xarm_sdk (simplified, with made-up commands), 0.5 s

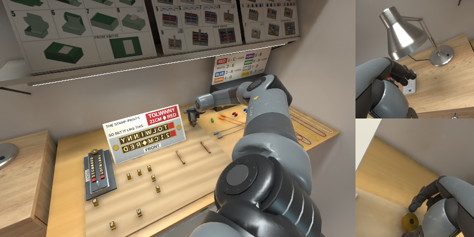R 504 -695 900, 0 0 -100, 76 -65 0, 21, tips 17 21 124, 26 72 125, 6 44 75, -13 40 67. L 569 209 1302, 0 0 -100, -100 0 0, 96, tips 17 13 122, 29 -106 123, 6 -107 125, -18 -107 121. Base. Head -51 38. Camera 105 -67 1493, 50 -62 -61, -78 -63 0
right.set_servo_cartesian([504.4, -694.9, 900.1, 179.9, 0.0, 49.8])
right.set_gripper_position(185)
right.move_thumb(16.6, 20.7, 123.8)
right.move_index(25.8, 72.4, 124.9)
right.move_middle(5.6, 43.8, 75.0)
right.move_ring(-13.1, 40.1, 67.0)
left.set_servo_cartesian([569.1, 208.8, 1302.2, 179.9, 0.0, -90.1])
left.set_gripper_position(850)
left.move_thumb(16.9, 12.6, 122.0)
left.move_index(29.1, -106.0, 123.5)
left.move_middle(5.6, -106.9, 124.6)
left.move_ring(-18.0, -107.0, 121.0)
base.move(0.0, 0.0, 0.0)
head.move(-50.9, 37.6)

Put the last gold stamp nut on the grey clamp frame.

right.set_servo_cartesian([504.5, -695.1, 899.7, 179.9, 0.0, 49.8])
right.set_gripper_position(80)
right.move_thumb(16.6, 29.4, 123.8)
right.move_index(24.5, 64.1, 124.9)
right.move_middle(5.6, 43.1, 75.0)
right.move_ring(-13.1, 39.9, 67.4)
left.set_servo_cartesian([569.1, 208.6, 1302.3, 180.0, 0.0, -90.1])
head.move(-50.7, 37.6)
